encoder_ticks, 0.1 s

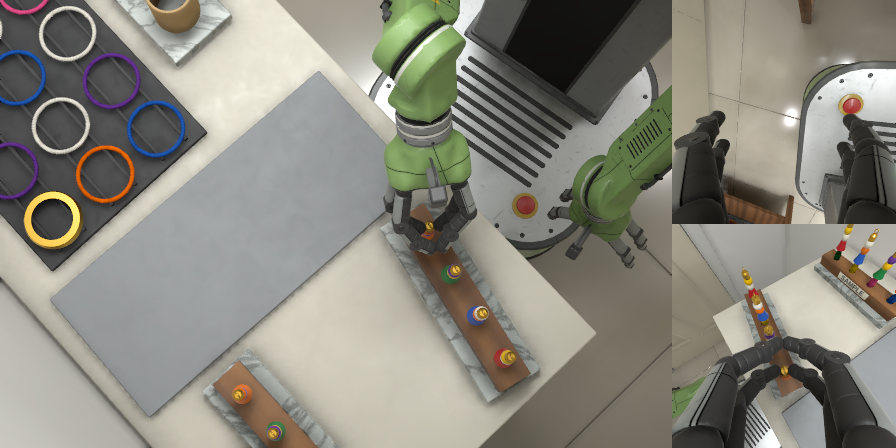R joints -28 -41 57 115 154 112 -139, 391 26 922, 45 46 -77, 71 -70 -1, 0, tips 18 -7 146, 18 6 146, -18 12 146, -18 -12 147. L joints -8 -26 6 58 150 49 -81, 139 239 393, -2 20 -98, 0 -98 -20, 126, tips 18 74 147, 18 -74 147, -18 -74 147, -18 74 147. Torso joints 636. Base. Camera 589 38 2146, -11 -9 -99, -59 81 0
1725,1582,2698,3352,3805,3326,464,0,18,-7,146,18,6,146,-18,12,146,-18,-12,147,1952,1751,2120,2710,3753,2611,1124,126,18,74,147,18,-74,147,-18,-74,147,-18,74,147,636,0,0,2048

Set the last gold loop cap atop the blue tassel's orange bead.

1725,1582,2697,3352,3806,3326,465,1,18,-12,146,18,11,146,-18,13,145,-18,-13,146,1952,1751,2120,2710,3753,2611,1124,126,18,74,147,18,-74,147,-18,-74,147,-18,74,147,636,0,0,2048
